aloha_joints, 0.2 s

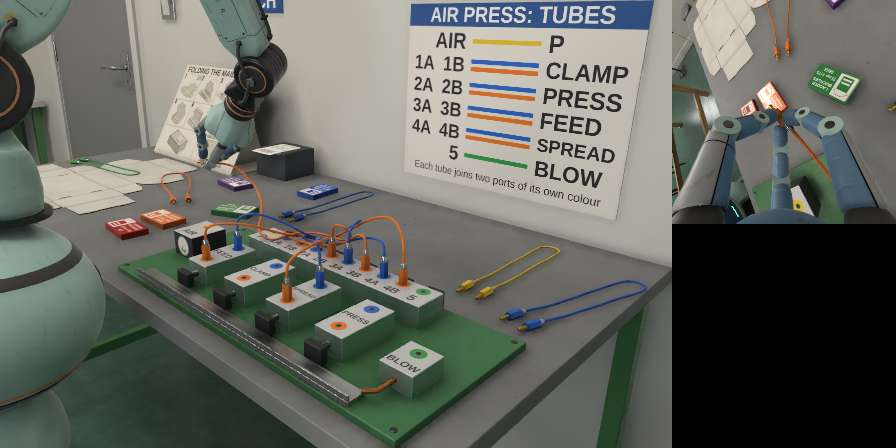R joints 15 28 119 63 52 15, 427 58 134, 13 67 -73, 18 -74 -65, 10, tips 0 -17 147, 11 0 145, -11 1 144. Torso joints 292. Base. Camera -382 -778 406, 78 52 -34, 55 -83 0
[0.259, 0.494, 2.083, 1.104, 0.900, 0.267, 0.07, 0.000, -0.017, 0.147, 0.011, 0.000, 0.145, -0.011, 0.001, 0.144, 0.292, 0.000, 0.000, 0.000]

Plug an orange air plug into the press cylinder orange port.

[0.340, 0.396, 2.163, 1.080, 0.886, 0.099, 0.00, 0.000, -0.017, 0.147, -0.002, 0.000, 0.139, 0.002, 0.000, 0.138, 0.292, 0.000, 0.000, 0.000]
